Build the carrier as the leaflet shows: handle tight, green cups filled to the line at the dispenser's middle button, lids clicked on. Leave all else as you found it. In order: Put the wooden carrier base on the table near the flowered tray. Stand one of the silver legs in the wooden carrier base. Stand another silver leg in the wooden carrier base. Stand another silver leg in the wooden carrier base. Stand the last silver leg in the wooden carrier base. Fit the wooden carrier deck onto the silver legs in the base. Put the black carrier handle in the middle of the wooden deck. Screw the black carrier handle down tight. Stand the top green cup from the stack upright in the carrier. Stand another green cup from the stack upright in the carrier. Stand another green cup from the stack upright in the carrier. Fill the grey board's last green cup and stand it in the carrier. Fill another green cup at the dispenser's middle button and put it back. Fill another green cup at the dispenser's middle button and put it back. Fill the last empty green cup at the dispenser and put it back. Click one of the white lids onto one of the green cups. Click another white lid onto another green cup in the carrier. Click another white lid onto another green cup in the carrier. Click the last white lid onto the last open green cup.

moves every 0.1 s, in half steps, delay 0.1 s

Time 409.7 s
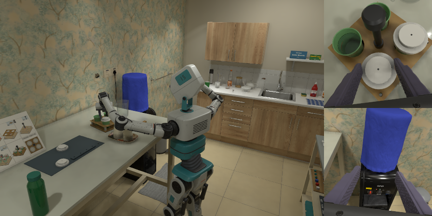C520 R528650828427540555560500580074e633668769 L385688702490586550598500519068e433660614

L499452492
L495450473500494502500
L489468451500488502500
L480492421501482504500
L474510400503478507503
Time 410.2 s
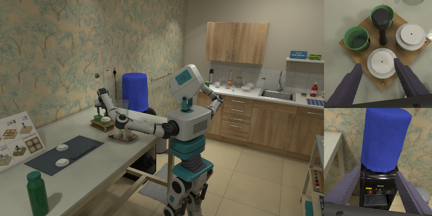C520 R528650828427540555560500580074e633668769 L383679695486586549597501525068e434657612

L471516389503474507500
L473518389501474504500
L473518389503474505500
L471518389503474507500
L471518389503474507500
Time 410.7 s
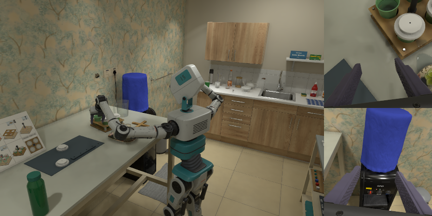C520 R528650828427540555559500580074e633668769 L375684664469583547587506548071e438665587

L473518389505476507500
L473516389505476507503
L474516387505476507500
L473518389507476507500
L471518389507474507500
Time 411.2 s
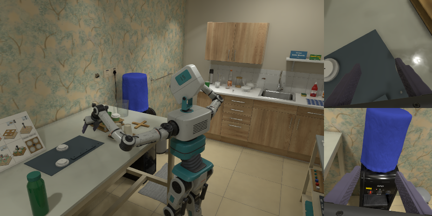C520 R528650828427540555560500580074e633668769 L367688634453578541573509568074e449673568

L471516389509474508500e546530460
L473516389508476510500e546530462
L472516387508476510500e545528465
L474516387510476510500e542528471
L474518387510478510500
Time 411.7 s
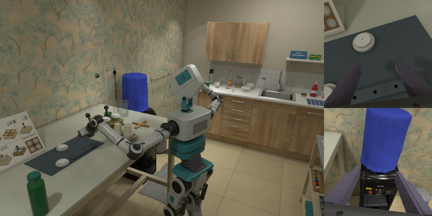C520 R528649828427540555560500580074e632668769 L360693603438570535555507583074e462681556

L473516389510478510500
L473516389510478510500
L475514392510478510500
L477514404511480508500e518516493
L481510423509484508500e509516497
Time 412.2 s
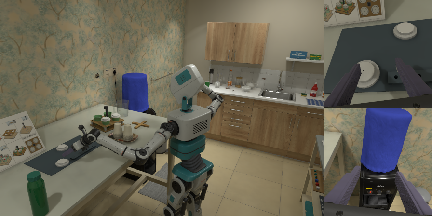C520 R528650828427540555560500580074e633668769 L353697573425561528536502593074e471686551

L489506457
L498502487
hold
hold
L480516509500498500500
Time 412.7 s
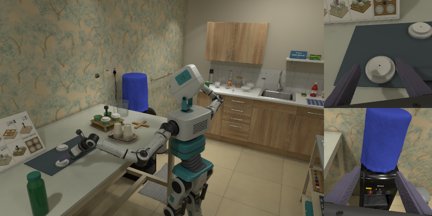C520 R528650828427540555560500580074e633668769 L351698566422558526532500595074e472688550

L463534516500498500494
L461542515
L472540509500500502500
L487522504
hold
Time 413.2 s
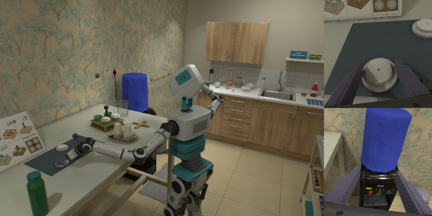C520 R528650828427540555560500580074e633668769 L343707569422557525531500595068e468687552

hold
L500500502500500500460
L500502500500500500460
L500500500500500500490
L500500500500500500490
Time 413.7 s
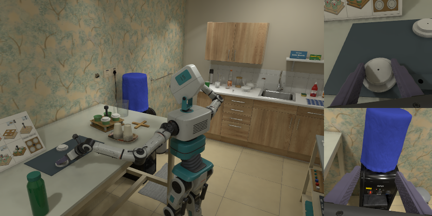C520 R528650828427540555560500580074e633668769 L343707569422557525531500595056e469687552

L500500500500500500490
hold
hold
hold
hold
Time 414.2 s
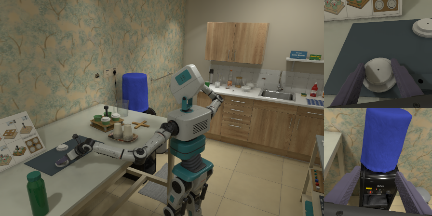C520 R528650828427540555560500580074e633668769 L343707569422557525531500595056e469687552

L500480500
L501462504
L504458525500504498500
L505462550500510500500e486496508
L510470581500518500500e486502510
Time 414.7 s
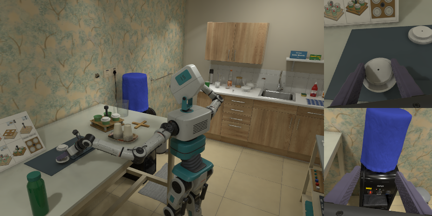C520 R528650828427540555560500580074e633668769 L343700572423557527533500594056e467685553

L516476603500522500500
L516480613500524500500
L518482615500524500500
L518480613500524498500
L518480613500526498500
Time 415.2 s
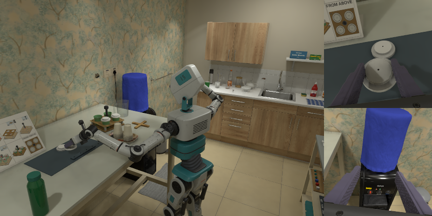C520 R528650828427540555560500580074e633668769 L348694601429557542551500586056e463684555

L518480613502526500500
L518480613502524500500
L518480611500524500500
L518480611500524500500
L520480611500524500500
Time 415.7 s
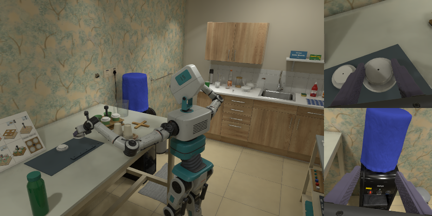C520 R528650828427540555560499580074e633668769 L353688631441558557570500572056e456678561

L520480611500524500500
L518480611502524500500
L519480609502524500500
L519480609500524500500e466466555
L518480611500524500500e467468557
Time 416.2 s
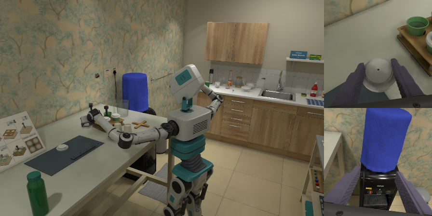C520 R528650828427540555560499580074e633668769 L358683662456558569584500554056e446672573

L519476609502524502500e469472561
L521484609500524500500e471472568
L519478609500522500500
L519480605500522500500
L516498582502518500500
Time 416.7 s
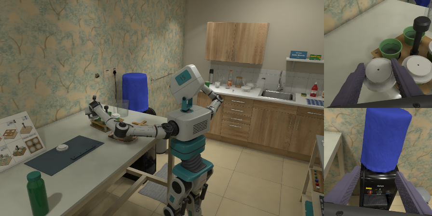C520 R528650828427540555560500580074e632668769 L364677692473558577594500534056e437663592

L509516550502510500500
L504514523502504500500
hold
hold
hold
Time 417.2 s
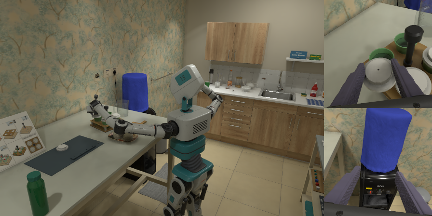C520 R528650828427540555560500580074e632668769 L366679702478557579596499527056e434662601

L495506528498500500500
L490514555
L489518573498500502500
L489520571497498504500
L493526550498498502500
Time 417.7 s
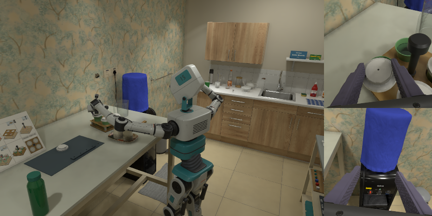C520 R528650828427541555560500580074e632668769 L364682714479558578597500526056e433662611

L495530526
L496528509
L500522502
L498532498
L498534498
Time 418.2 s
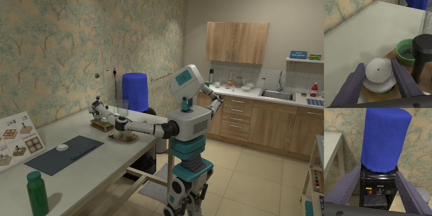C520 R528649828427540555560500580074e632668769 L364687719478557579596501527056e432663617

L498536498
L498532500
L498520500
L498508500
L498506500
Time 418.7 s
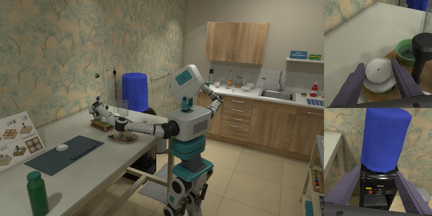C520 R528650828427540555560500580074e632668769 L364687719477557579596501527056e432664616

L498504500
hold
hold
hold
hold
